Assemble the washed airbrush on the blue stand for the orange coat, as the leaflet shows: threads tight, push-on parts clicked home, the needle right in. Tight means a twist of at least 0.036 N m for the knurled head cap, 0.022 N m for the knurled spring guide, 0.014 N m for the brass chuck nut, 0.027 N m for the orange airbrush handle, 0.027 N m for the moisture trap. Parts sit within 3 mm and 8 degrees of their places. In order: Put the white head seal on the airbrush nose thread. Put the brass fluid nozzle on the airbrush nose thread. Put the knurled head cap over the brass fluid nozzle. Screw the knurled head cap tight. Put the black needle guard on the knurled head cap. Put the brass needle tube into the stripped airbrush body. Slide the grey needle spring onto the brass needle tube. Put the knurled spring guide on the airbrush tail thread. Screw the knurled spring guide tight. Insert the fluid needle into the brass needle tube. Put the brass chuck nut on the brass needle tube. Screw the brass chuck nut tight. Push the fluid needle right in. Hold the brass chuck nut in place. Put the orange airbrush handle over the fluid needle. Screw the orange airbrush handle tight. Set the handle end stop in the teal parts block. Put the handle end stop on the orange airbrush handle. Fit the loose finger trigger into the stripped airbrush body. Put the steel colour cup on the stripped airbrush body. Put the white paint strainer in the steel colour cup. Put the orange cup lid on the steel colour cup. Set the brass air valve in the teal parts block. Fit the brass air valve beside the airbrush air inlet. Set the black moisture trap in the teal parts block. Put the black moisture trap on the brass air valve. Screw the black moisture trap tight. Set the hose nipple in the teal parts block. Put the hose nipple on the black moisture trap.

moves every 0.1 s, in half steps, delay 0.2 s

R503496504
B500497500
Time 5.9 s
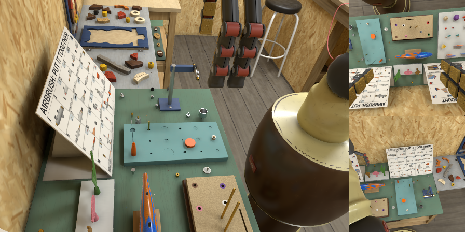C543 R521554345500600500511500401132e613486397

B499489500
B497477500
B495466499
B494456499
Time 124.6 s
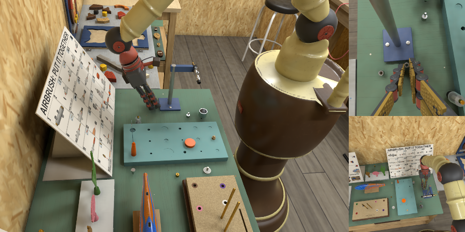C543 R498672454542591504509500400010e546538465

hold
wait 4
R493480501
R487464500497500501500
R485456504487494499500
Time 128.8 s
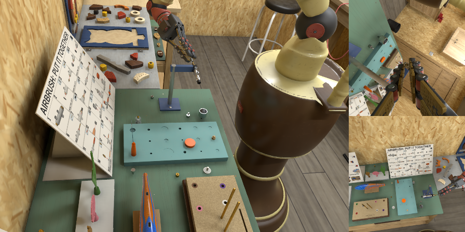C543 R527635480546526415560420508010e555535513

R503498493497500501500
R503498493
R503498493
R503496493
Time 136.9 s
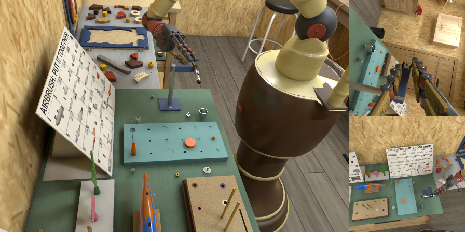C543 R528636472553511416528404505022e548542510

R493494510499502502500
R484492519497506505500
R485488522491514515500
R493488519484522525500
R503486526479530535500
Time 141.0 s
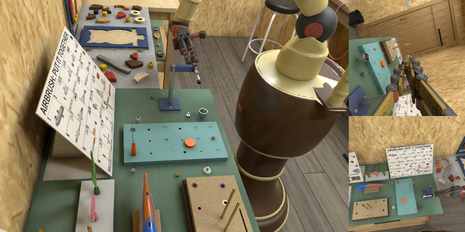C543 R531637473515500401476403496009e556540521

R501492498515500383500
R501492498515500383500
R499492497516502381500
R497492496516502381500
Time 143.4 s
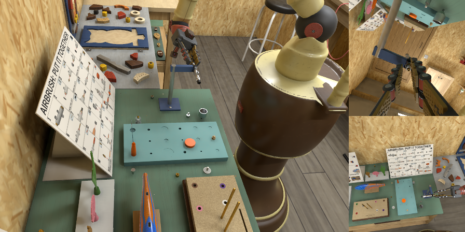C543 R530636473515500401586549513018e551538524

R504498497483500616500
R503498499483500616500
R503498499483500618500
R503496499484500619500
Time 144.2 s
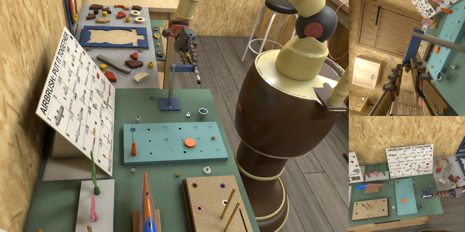C543 R530636473514500401455589494018e553538523

R503498499484500619500
R503498499484500619500
R504498497483500616500
R504498497483500616500
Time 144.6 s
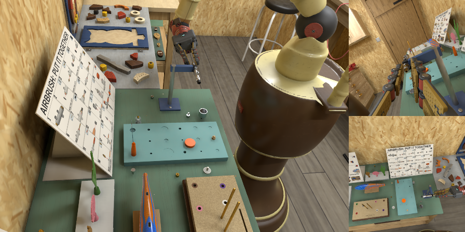C543 R531636473514500401405527486018e554539523

R501498498484500619500
R501498498484500619500
R501498498485500617500e499506497
R501498498485500617500
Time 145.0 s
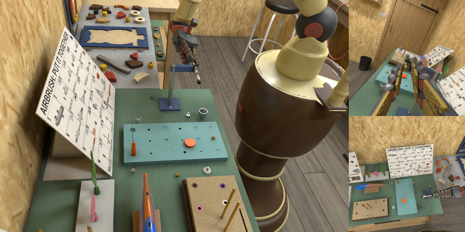C543 R531637473514500401416447488018e556540522

R501498498485500617500
R501498498483500618500
R504496497483500618500
R503496499484500619500
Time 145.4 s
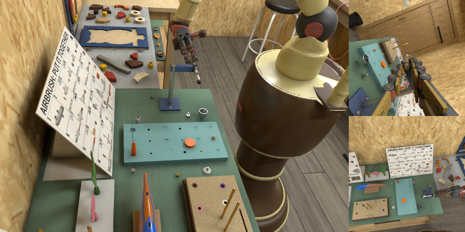C543 R530637473514500401481402497018e557540521

R503496499485500617500
R501496498485500617500
R502496496485500617500
R502496496484500619500
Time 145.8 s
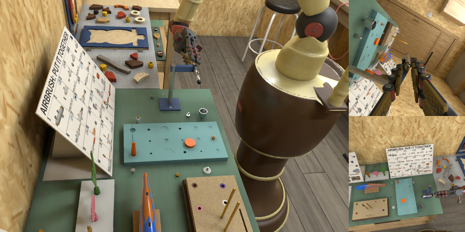C543 R530637473514500401559420509018e558541520

R504496497486500610490
R503498499491500571500
R503498499495500529500
hold
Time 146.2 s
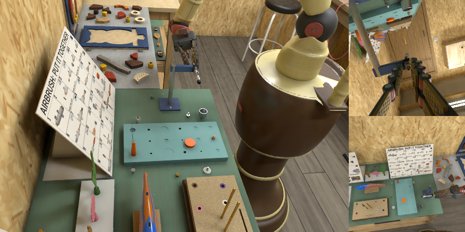C543 R530636473514500401598488514018e561542519

hold
R501496498
hold
hold
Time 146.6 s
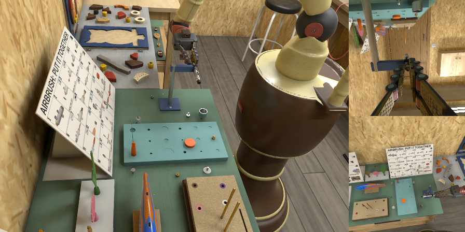C543 R531637473515500401599501515008e561543519

R498494499500502500497
hold
hold
R498494499500500500500
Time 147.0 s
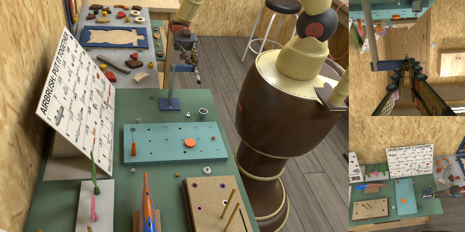C543 R531637473515500401599501515008e561543519

hold
hold
hold
R498496499506502454500
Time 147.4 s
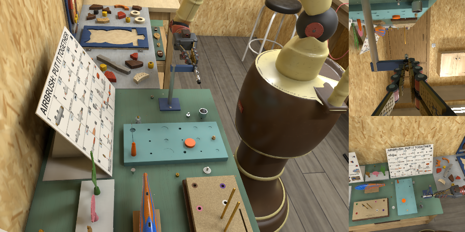C543 R531637473515500401599501515007e561543519

R498496499514502409500
R498496499517502384500
R498496499517500382500
R498494499516500381500
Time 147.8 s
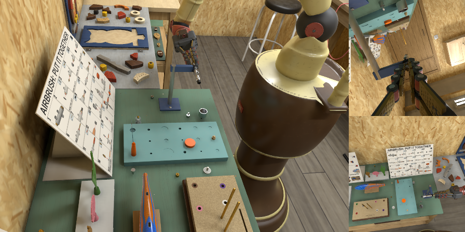C543 R531637473515500401592463513007e560542519

R498494499516502381500
R498494499516502381500
R498494499516502381500
R498494499516500381500
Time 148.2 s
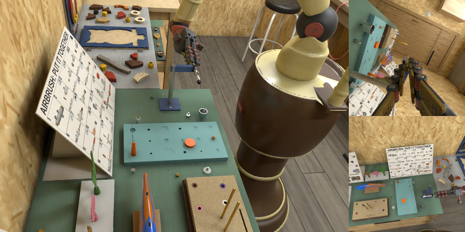C543 R531637473515500401535406505007e558541520

R498494499516502381500
R498494499517502382500
R498492499517502382500
R498492499516502381500
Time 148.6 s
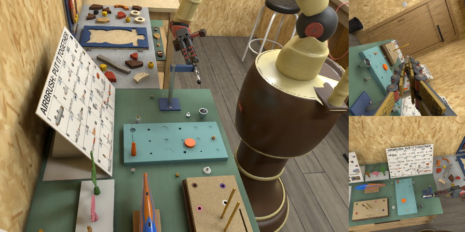C543 R531637473515500401455411493007e556540521

R498494499516502380500
R498492499516502381500
R496494498516502381500
R496494498516502381500
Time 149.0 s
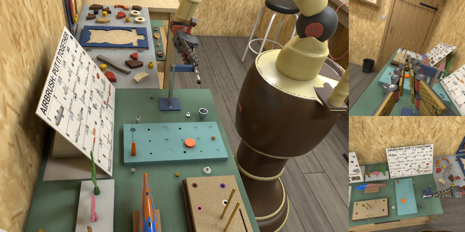C543 R531637473515500401405473485007e555539522

R496494498517502382500
R496494498517502382500
R496494498518502381500
R496494498516502380500
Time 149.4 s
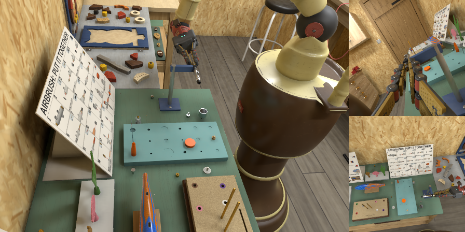C543 R531637473515500401416552487007e554539523

R496494498516502381500
R496494498516502381500
R496494498517502382500
R496496498517502382500
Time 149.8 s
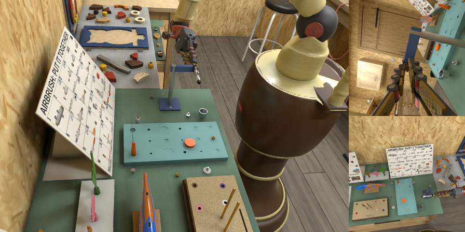C543 R531636472515500401482598497007e553538523

R496496498517502382500
R498496499516502381500
R498496499517502389511
R498496499511500425500
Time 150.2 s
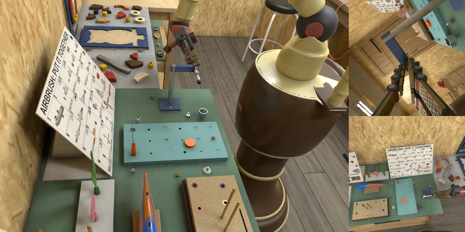C543 R531637472515500401559580509007e552538524

hold
hold
hold
hold
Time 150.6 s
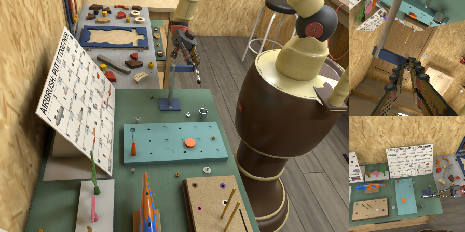C543 R530637473515500401587548513017e551538524

R503496499499500506500
R503496499494500546500
R503496499488500587500
R503496499485500612500
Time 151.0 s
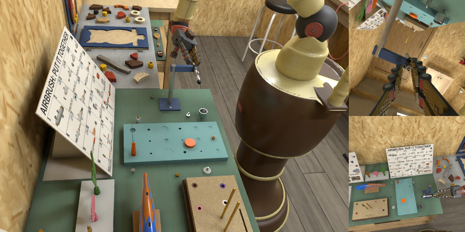C543 R530636473515500401585551512018e551538524

R504498497483500616500
R504496497483500618500
R504496497483500618500
R503496499484502619500
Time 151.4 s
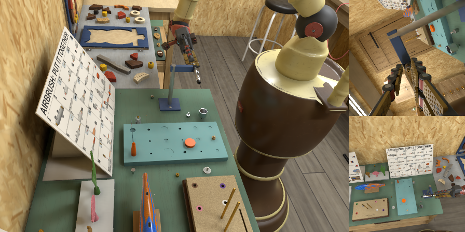C543 R531636473515500401526597504018e552538524

R503498499485502617500
R503498499485500617500
R503498499483498618500
R504498497483498618500
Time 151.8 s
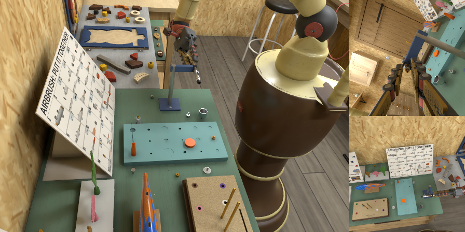C543 R531636473514500401447584493018e553538523

R501498498483500618500
R504498497485500617500
R504498497485500617500
R503496499484500619500
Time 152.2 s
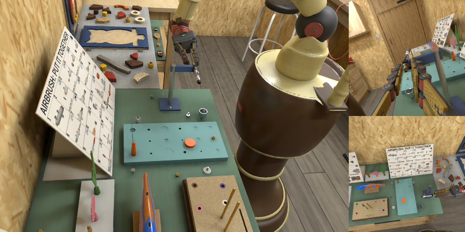C543 R530636473515500401402517486018e554539522

R501498498483500618500
R501498498483500616500
R501498498483500616500
R503498499484500619500
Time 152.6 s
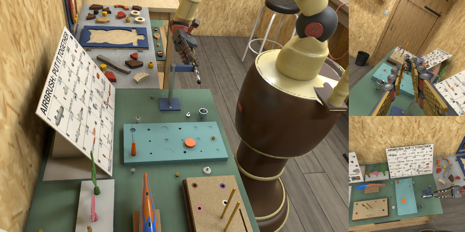C543 R531637473514500401422439489018e556540522

R503498499484500619500
R501496498485500617500
R502496496483500616500
R502498496483500618500
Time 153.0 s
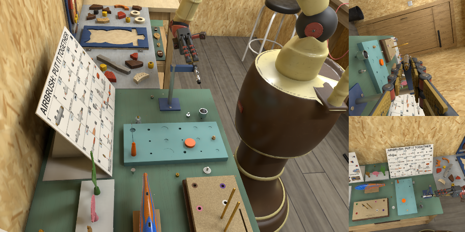C543 R530637473514500401492400499018e557541521

R501498498484500619500
R501496498485500617500
R503496499485500617500
R504496497485500617500
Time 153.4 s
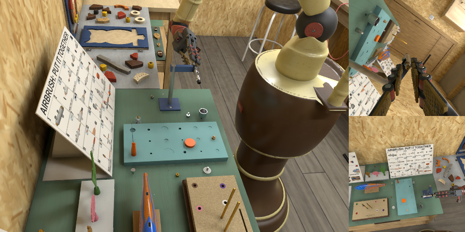C543 R530637473514500401567427510018e559542520

R503496499484500610489
R501496498490500573500
hold
hold
